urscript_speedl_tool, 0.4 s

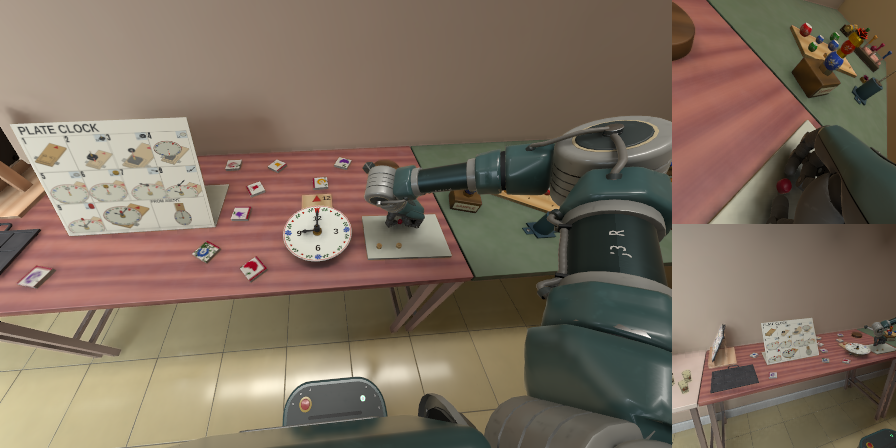R 193 536 422, -1 100 0, 94 1 33, 13, tips 17 28 106, 17 67 108, 6 44 74, -10 40 66, -21 39 59. Base. Head -5 52. Camera 543, 0 79 62, 100 0 0

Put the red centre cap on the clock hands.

speedl(in_tool([-0.002, 0.000, 0.007, 0.00, 0.00, 0.00]), a=5)
rq_move(221)
set_thumb([0.000, 0.003, 0.001])
set_index([-0.001, -0.003, 0.002])
set_middle([0.000, 0.000, 0.000])
set_ring([0.000, 0.000, 0.000])
set_little([0.000, 0.000, 0.000])
set_base([0.000, 0.000, 0.000])
set_head([0.00, 0.00])
